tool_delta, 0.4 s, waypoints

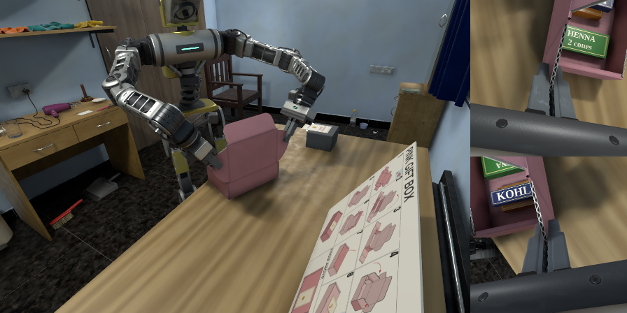R -75 378 623, 47 83 31, 54 0 -84, 2. L 152 377 772, -47 83 -31, -55 0 83, 2. Base. Camera 528, -3 49 87, 100 6 0

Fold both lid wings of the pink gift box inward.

R500490502482500520498 L501511502518500480498 B500500500
